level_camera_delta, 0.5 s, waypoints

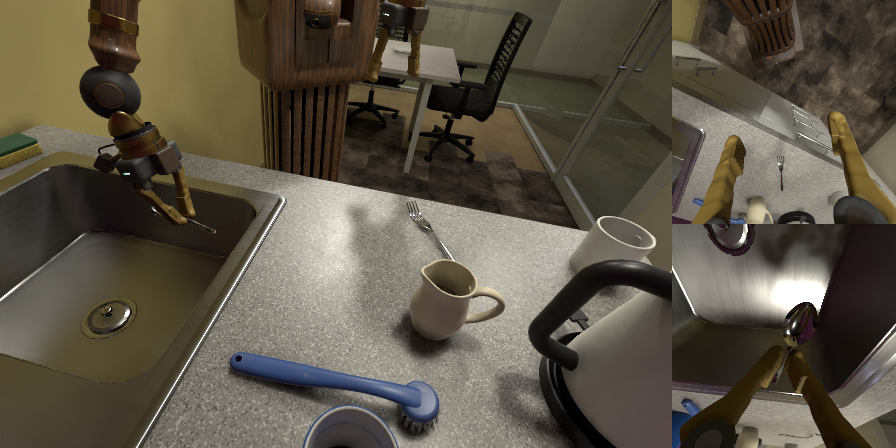R -240 382 453, 30 95 -11, 38 -1 93, 5. L 138 190 736, 0 100 0, 85 0 53, 100. Camera 1309, 5 64 77, 100 -8 0

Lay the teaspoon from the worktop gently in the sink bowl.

R483633496500508500495 L500500500
